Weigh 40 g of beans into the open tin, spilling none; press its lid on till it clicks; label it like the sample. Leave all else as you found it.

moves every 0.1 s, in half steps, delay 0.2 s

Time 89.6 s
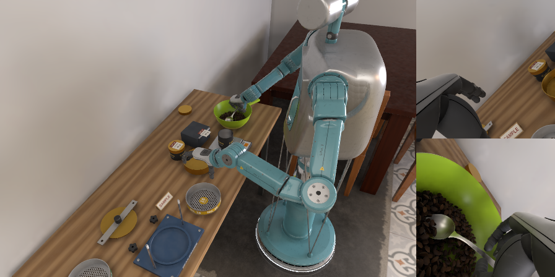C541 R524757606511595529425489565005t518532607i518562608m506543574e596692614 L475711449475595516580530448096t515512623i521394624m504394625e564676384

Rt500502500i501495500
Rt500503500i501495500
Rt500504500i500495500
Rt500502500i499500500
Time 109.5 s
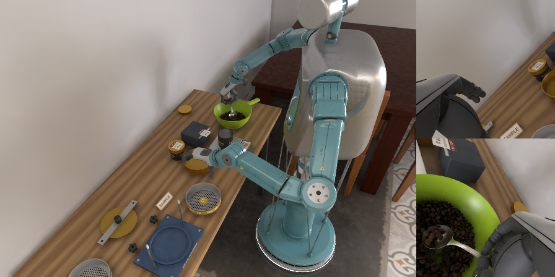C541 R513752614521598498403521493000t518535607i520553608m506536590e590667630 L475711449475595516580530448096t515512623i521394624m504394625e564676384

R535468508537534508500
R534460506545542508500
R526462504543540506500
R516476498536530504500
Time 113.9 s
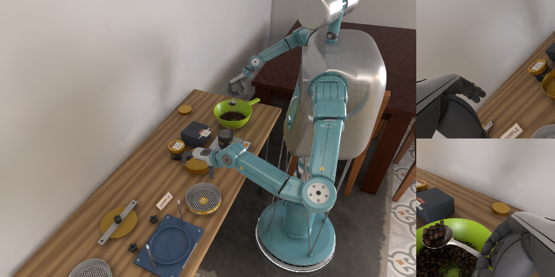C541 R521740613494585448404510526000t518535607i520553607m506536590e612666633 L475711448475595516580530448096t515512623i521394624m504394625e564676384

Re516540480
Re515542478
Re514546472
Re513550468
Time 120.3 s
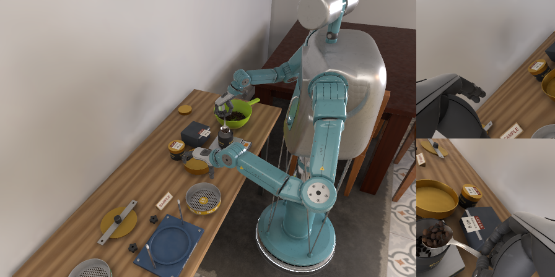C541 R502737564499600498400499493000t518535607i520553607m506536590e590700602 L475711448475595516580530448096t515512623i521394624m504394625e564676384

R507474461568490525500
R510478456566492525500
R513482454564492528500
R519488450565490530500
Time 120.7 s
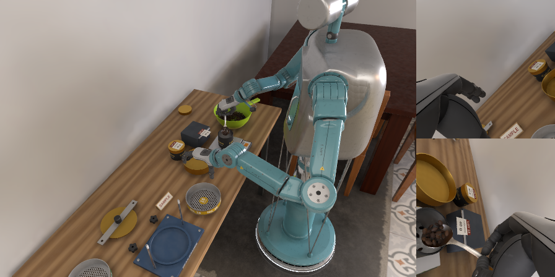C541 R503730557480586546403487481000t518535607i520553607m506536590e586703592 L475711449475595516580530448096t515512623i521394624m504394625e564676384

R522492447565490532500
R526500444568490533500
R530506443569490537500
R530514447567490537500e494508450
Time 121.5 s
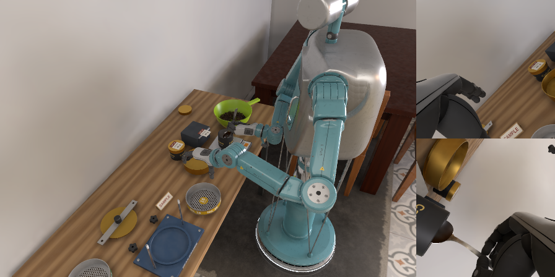C541 R512729537448499585417477449000t518536606i520553607m506536590e583708571 L475711448475595516580530448096t515512623i521394624m504394625e564677384

R505506495507498504500
Ri500498499m500500501
hold
hold
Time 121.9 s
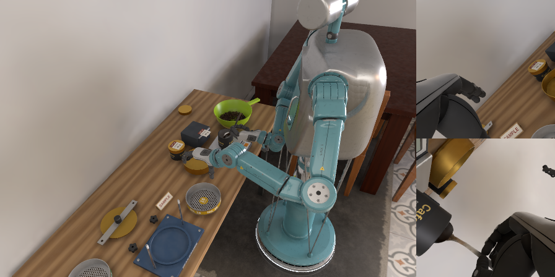C541 R513730535447488584419477445000t518536606i520553607m506536590e583708568 L475711449475595516580530448096t515512623i521394624m504394625e564676384

Rm500500501
hold
R497496505495502497500
R485478522469506481500
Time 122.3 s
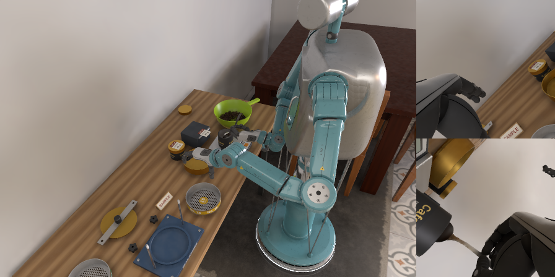C541 R513730535447488584419477446000t518536606i519554608m506536592e583708568 L475711449475595516580530448096t515512623i521394624m504394625e564676384

R469460542440510465500
R463456558424512457500
R463466567417514456500e499486564
R466476570414514459500
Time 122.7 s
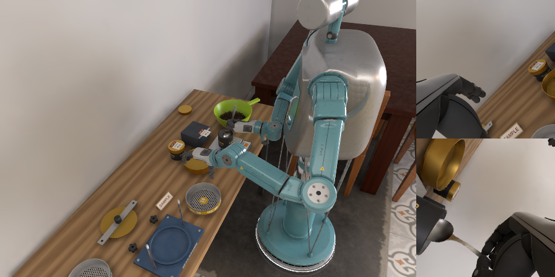C541 R508725544455531583411478460000t518536606i519554608m506536592e584707578 L475711449475595516580530448096t515512623i521394624m504394625e564676384

R469486567414512461500
R480492546442508475500
R494496518477504489500
R500502500495500497500
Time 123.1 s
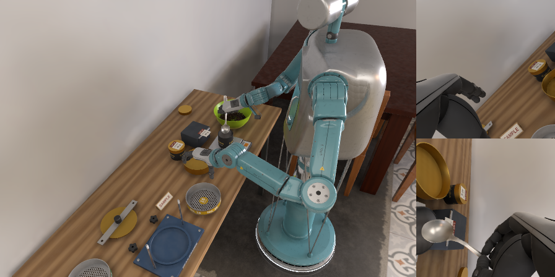C541 R503723556475581554403485479000t518536606i519554608m506536592e585704589 L475711449475595516580530448096t515512623i521394624m504394625e564676384

hold
hold
R501496520495498497500
R502490543490496492500
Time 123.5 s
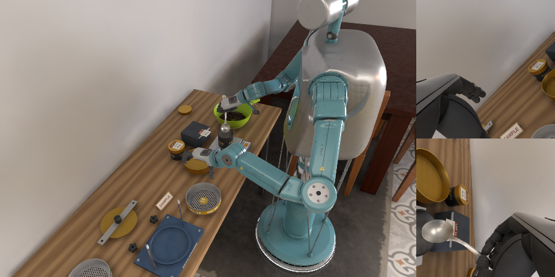C541 R503724556476582552403485479000t518536606i519554608m506536592e585704590 L475711448475595516580530448096t515512623i521394624m504394625e564676384

R502488578484494485500
R503490606481492480500
R505498624478490479500
R507506630478490479500e541434601
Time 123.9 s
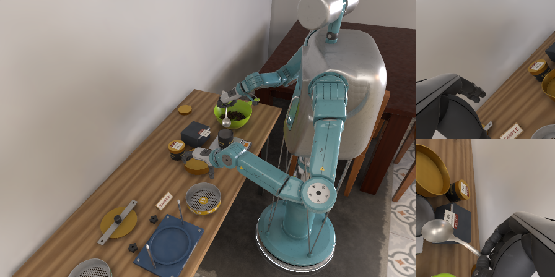C541 R504722571483589542403492476000t518536606i519554608m506536592e589699603 L475711448475595516580530448096t515512623i521394624m504394625e564676384

R507512630478492479500
R504518629479492480500
R505526622477492481500
R505530612479492480500
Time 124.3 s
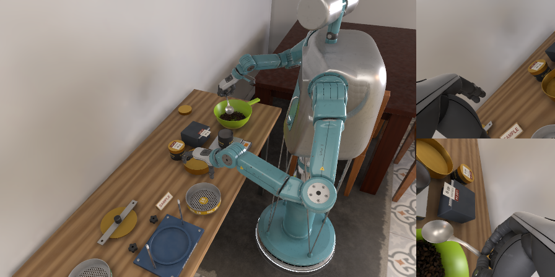C541 R506725598495596526405503470000t518536606i519554608m506536592e598685621 L475711449475595516580530448096t515512623i521394624m504394625e564677384

R503526582482494484500
R502520551487494489500
R501512522
hold
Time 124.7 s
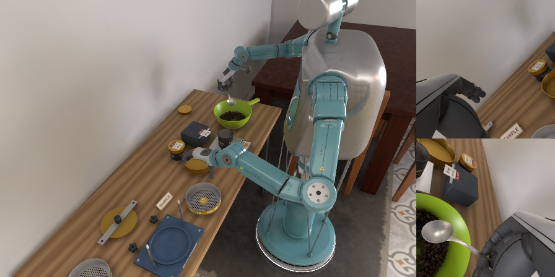C541 R508730616505599513407509464000t518536606i519554608m506536592e598678626 L475711449475595516580530448096t515512623i521394624m504394625e564677384

hold
hold
hold
hold
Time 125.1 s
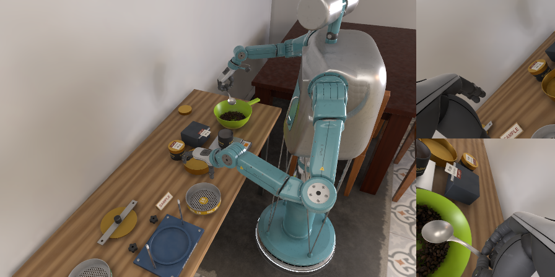C541 R508731617505599513407510464000t518536606i519554608m506536592e598678626 L475711449475595516580530448096t515512623i521394624m504394625e564677384

R500502500
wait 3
Rm500501502
hold
hold
Rm500500501
hold
Rm499500501
hold
hold
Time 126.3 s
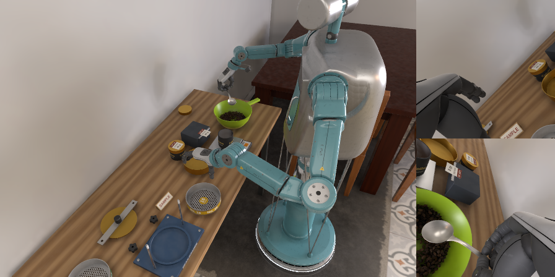C541 R508731617505599513407510464000t518536606i519554608m505536594e598678626 L475711449475595516580530448096t515512623i521394624m504394625e564677384

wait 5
R493504498510490508500
R486510495523480517500
R484522492533470527500
R483532490539462534500
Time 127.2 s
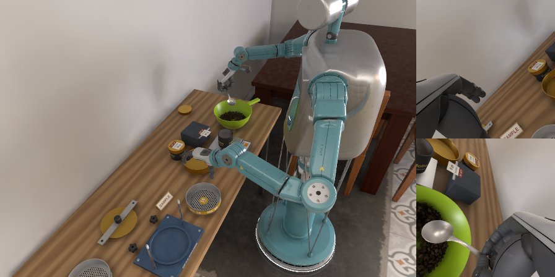C541 R506732617498598521410507458000t518536606i519554608m505536594e599679626 L475711449475595516580530448096t515512623i521394624m504394625e564677384

R487542489537464534500
R494548491529474528500
R500550492516486517500
R504546493508496508500
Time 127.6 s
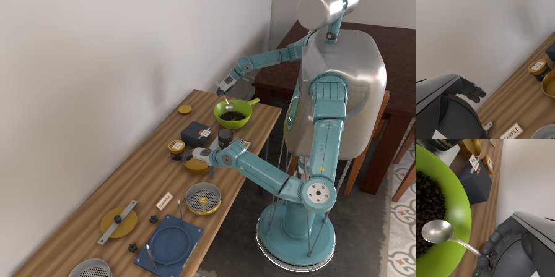C541 R502740616470586542421502438000t518536606i519554608m505536594e603683623 L475711449475595516580530448096t515512623i521394624m504394625e564677384

R506540492
R508532490500500500500
R514524482495500497500
R521518476492500494500m500500501
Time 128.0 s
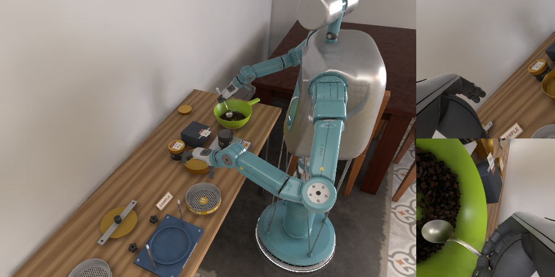C541 R503749614466583544422501437000t518536606i519554608m505536594e605687620 L475711448475595516580530448096t515512623i521394624m504394625e564677384

R522512472490500492500
R522508472490500492500m500500501
R521506474490500492500m500500501
R521506474490500492500
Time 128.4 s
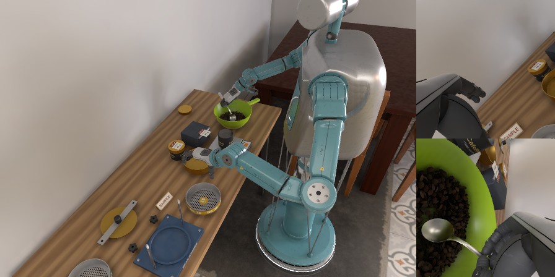C541 R507752608470587538423501437000t518536606i519554608m505536595e607688620 L475711448475595516580530448096t515512623i521394624m504394625e564677384

R519506477487500491500i500498499m500500501
R514508482485500487500t500502499m500500501
R506506490482500486500
R501506498480500484500
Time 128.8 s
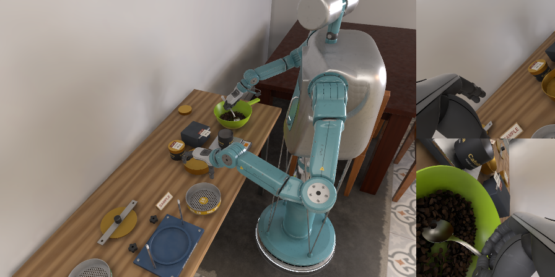C541 R511753603476592530423500437000t518536606i519554608m505536596e607687621 L475711448475595516580530448096t515512623i521394624m504394625e564677384

R499502504479500482500
R496496507479500480500
R494488508477500481500m500500502
R493484506475500481500
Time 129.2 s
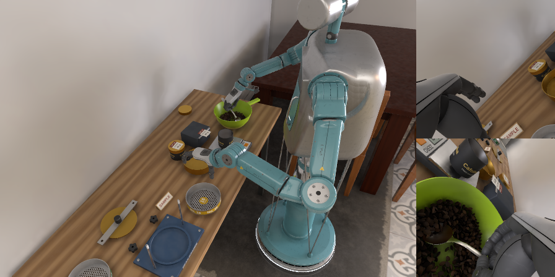C541 R512754603488598515423501437000t518536606i519554608m505536597e602684622 L475711449475595516580530448096t515512623i521394624m504394625e564677384

R494478508472500480500m500501502
R490472511472500478500m500501502
R487468515472500476500m500502503
R484466520472502476500i500499499
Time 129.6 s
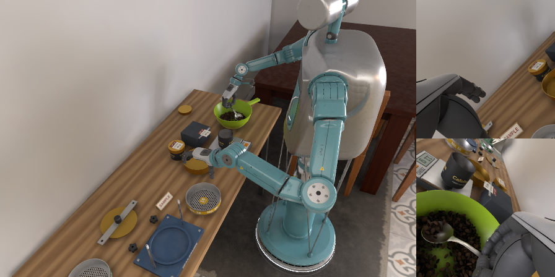C541 R511750604503600495423499437000t518536606i519554608m506536598e595683622 L475711449475595516580530448096t515512623i521394624m504394625e564677384

R479466524472502480500
R479470526475500481500
R483476523482500486500m500500501
R487482515489500488500m500499501
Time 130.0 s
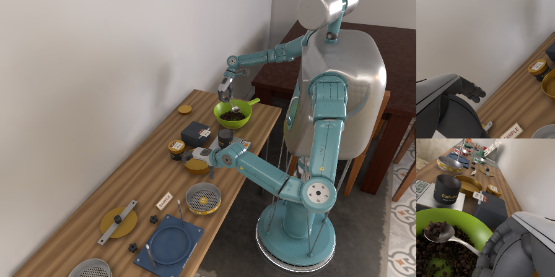C541 R508742608518595475422498437000t519536606i519554608m506537600e582680619 L475711449475595516580530448096t515512623i521394624m504394625e564677384

R494492510494500493500m500499500
hold
Rm500500501
R500500500
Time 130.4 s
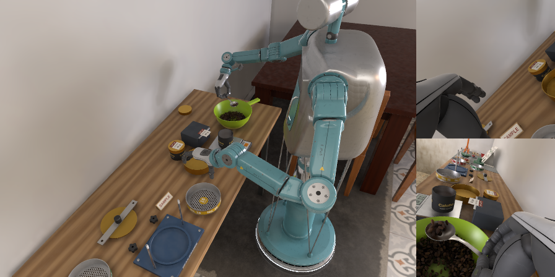C541 R506740610522592469422498437000t519536606i519554608m506536600e575678617 L475711448475595516580530448096t515512623i521394624m504394625e564677384

hold
hold
hold
hold
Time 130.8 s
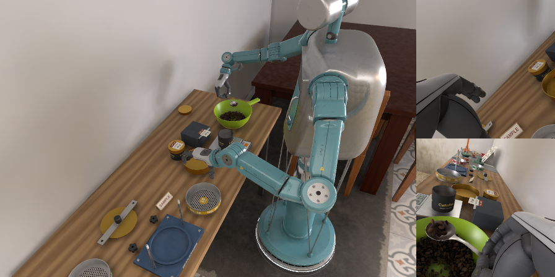C541 R506740610522593470422498437000t519536606i519554608m506536600e575678617 L475711449475595516580530448096t515512623i521394624m504394625e564677384

hold
hold
hold
hold
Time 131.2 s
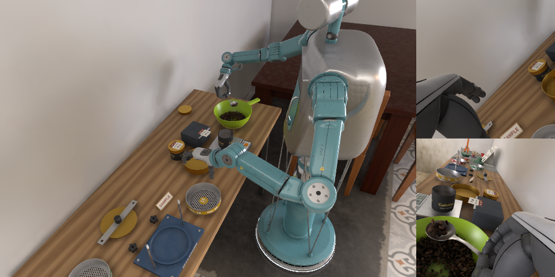C541 R506740610522593470422498437000t519536606i519554608m506536600e575678617 L475711449475595516580530448096t515512623i521394624m504394625e564677384

hold
hold
hold
hold
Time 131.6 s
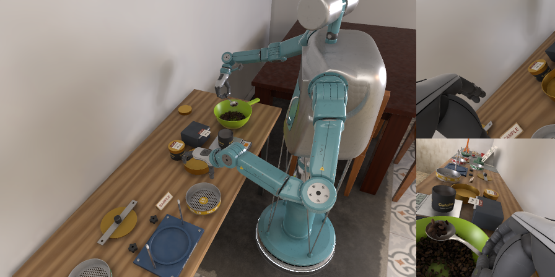C541 R506740610522593470422498437000t519536606i519554608m506536600e575678617 L475711449475595516580530448096t515512623i521394624m504394625e564677384

hold
hold
hold
Rm500498497
